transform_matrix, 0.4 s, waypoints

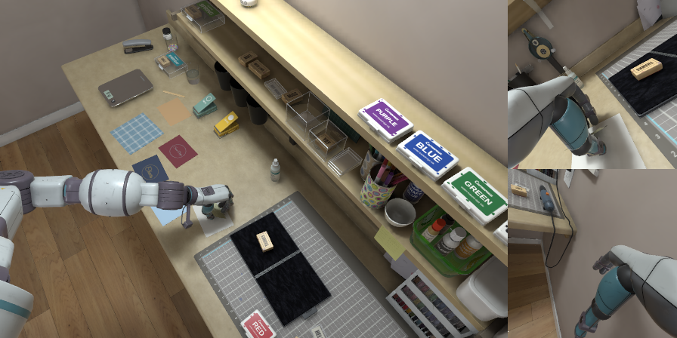R 360 -126 76, 0 0 -100, 100 0 0, 119, tips 21 -14 152, 30 130 154, 6 130 155. L 308 710 36, 13 11 -98, -75 -64 -18, 27, tips 21 -6 153, 29 -52 144, 7 -54 141. Camera 552 147 1173, -12 55 -83, 98 19 -2
right matrix: 0.000 1.000 0.000 0.360 1.000 0.000 0.000 -0.126 0.000 0.000 -1.000 0.076; gripper: 0.119; thumb: 0.021 -0.014 0.152; index: 0.030 0.130 0.154; middle: 0.006 0.130 0.155
left matrix: 0.650 -0.748 0.133 0.308 -0.760 -0.640 0.114 0.710 0.000 -0.175 -0.984 0.036; gripper: 0.027; thumb: 0.021 -0.006 0.153; index: 0.029 -0.052 0.144; middle: 0.007 -0.054 0.141

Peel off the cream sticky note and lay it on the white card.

left matrix: 0.650 -0.760 0.001 0.301 -0.760 -0.650 0.007 0.704 -0.004 -0.005 -1.000 0.025; thumb: 0.022 -0.006 0.154
